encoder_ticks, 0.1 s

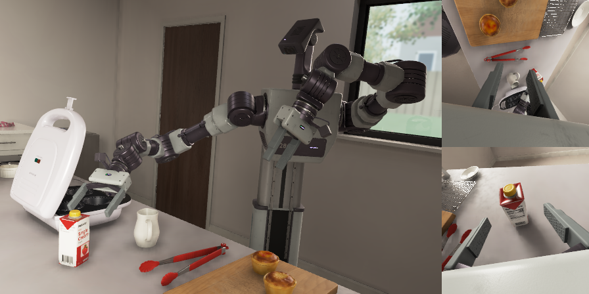R joints 139 133 -126 108 -39 -20 -112, 397 -641 124, 82 -27 -50, -32 -95 0, 104. L joints 109 2 -84 89 -68 10 -145, 495 -171 299, 13 -46 -88, 48 -74 46, 44. Torso joints 813. Camera 1408 -364 466, -99 7 -14, 6 100 8
3633,3566,619,3281,1604,1824,774,104,3285,2068,1087,3060,1269,2162,401,44,813

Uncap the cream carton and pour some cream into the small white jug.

3701,3554,523,3208,1659,1828,719,104,3284,2068,1087,3058,1270,2162,400,44,813
